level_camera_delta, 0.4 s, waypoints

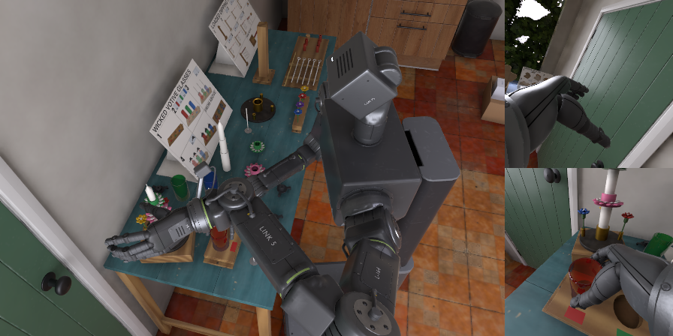R -165 1177 651, -14 81 -57, -97 0 24, 69, tips 13 -1 104, 18 80 105, 3 80 105, -11 79 102, -23 77 91. L -253 616 366, -92 26 30, 36 21 91, 81, tips 13 10 103, 18 -89 104, 3 -89 105, -11 -90 102, -24 -88 86. Base. Camera 2066, -4 78 62, 100 5 0

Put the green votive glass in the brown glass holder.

R501485506500500500498t500500500i500498500m500498500r500500500l500503498 L500500500500500500500 B500500500
